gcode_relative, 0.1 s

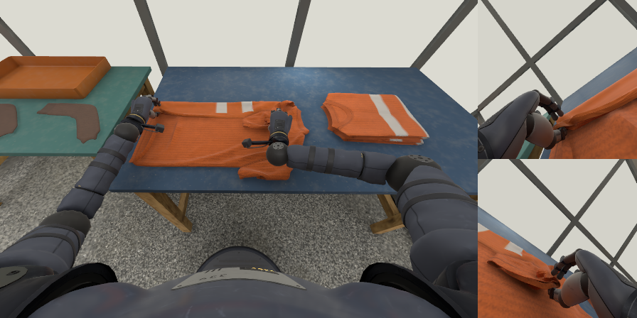R 639 -143 840, 69 -13 -71, 70 -12 71, 20, tips 15 29 124, 24 64 125, 6 64 125, -10 40 66, -21 39 59. L 732 361 833, 71 -1 -71, -71 1 -71, 20, tips 15 -29 124, 24 -65 126, 7 -64 125, -10 -41 66, -21 -39 59. Base. Head 0 55. Camera 123 0 1316, 57 0 -82, 0 -100 0

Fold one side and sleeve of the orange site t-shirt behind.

T1 G91 G1 X-8.3 Y-1.0 Z3.4 A0.2 B0.8 C1.2 S20.0
T2 G91 G1 X-7.6 Y0.0 Z3.3 A0.0 B0.4 C0.0 S19.9
